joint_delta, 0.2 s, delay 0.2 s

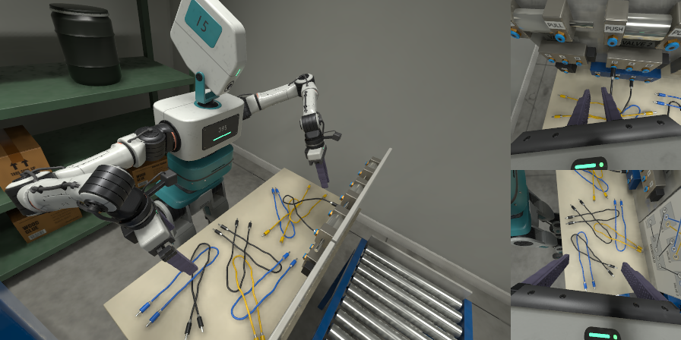R joints 80 87 -51 101 116 -104 -50, 373 -400 249, 12 39 -91, 96 -30 0, 128. L joints 125 37 -116 108 86 -74 83, 542 191 205, 48 12 -87, 24 -97 0, 28. Torso joints 370. Base. Camera 672 -615 764, -40 70 -59, 81 58 14

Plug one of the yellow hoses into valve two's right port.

R500499500500499500500500 L499512438556467409795506 B500500500
